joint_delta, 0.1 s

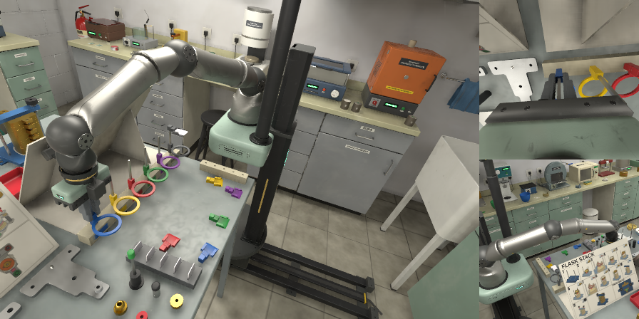R joints -63 66 32 48 -32 71 88, 223 684 77, 2 1 -100, 0 -100 -1, 13. Torso joints 569. Base. Camera -189 986 591, 18 -79 -58, -94 -32 14

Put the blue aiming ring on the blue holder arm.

R500500500500500500500511 B500500500
